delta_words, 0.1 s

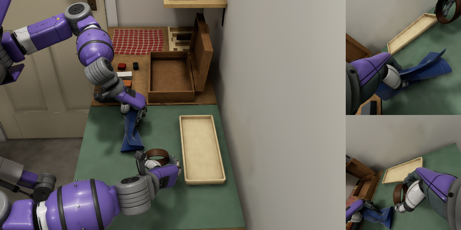R -33 697 608, -29 38 88, 92 36 15, 65, tips 15 9 124, 21 88 125, 4 90 125, -12 84 122. L -122 755 823, -7 100 2, -100 -7 -6, 0, tips 15 -35 124, 20 -50 125, 4 -49 125, -12 -58 120. Base. Camera 1634, 1 66 75, 100 -2 0

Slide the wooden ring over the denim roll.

R right 0 close 14t501515499i500490500m500496501r500500500 L left 3 down 9 away 3 tipaway 1 open 1t502484494i500512495m500504497r500499500 B500500500
